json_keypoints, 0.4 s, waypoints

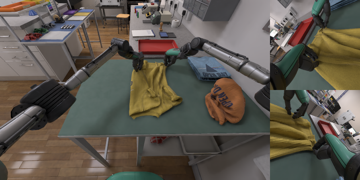R 703 -206 925, 15 4 -99, 75 65 14, 0, tips 11 46 122, 17 56 126, 4 56 127, -13 48 122, -27 50 110. L 670 -19 920, 4 -3 -100, -77 63 -5, 7, tips 15 -36 124, 21 -59 126, 4 -56 126, -12 -52 122, -28 -54 109. Base. Head 0 42. Camera 124 0 1325, 68 0 -74, 0 -100 0
{"right": {"points": [685.1, -210.2, 1043.1, 695.5, -212.3, 923.2, 710.5, -199.4, 925.9], "thumb": [11.0, 45.6, 121.6], "index": [17.2, 55.8, 125.8], "middle": [3.9, 56.2, 126.6], "ring": [-12.6, 47.8, 122.0], "little": [-27.1, 49.7, 109.5]}, "left": {"points": [664.7, -14.8, 1039.4, 659.5, -10.2, 918.8, 680.0, -27.0, 920.2], "thumb": [15.2, -36.0, 123.6], "index": [20.7, -58.6, 125.7], "middle": [4.0, -56.5, 125.5], "ring": [-12.4, -52.4, 121.6], "little": [-28.0, -54.3, 109.0]}, "base": [0.0, 0.0, 0.000], "head": [-0.001, 0.732]}

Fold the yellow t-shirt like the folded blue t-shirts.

{"right": {"points": [684.2, -209.5, 1043.5, 694.6, -211.9, 923.6, 709.6, -199.0, 926.3], "thumb": [18.4, 68.6, 109.7], "index": [19.4, 36.8, 117.6], "middle": [4.8, 44.3, 120.6], "ring": [-12.6, 47.7, 122.1], "little": [-27.0, 49.6, 109.5]}, "left": {"points": [664.2, -14.1, 1053.9, 658.8, -9.2, 933.4, 679.1, -25.9, 934.7], "thumb": [15.2, -35.3, 123.7], "index": [20.6, -57.6, 125.4], "middle": [4.1, -56.4, 125.5], "ring": [-12.4, -52.3, 121.6], "little": [-27.9, -54.3, 109.0]}, "base": [0.0, 0.1, 0.000], "head": [-0.001, 0.734]}
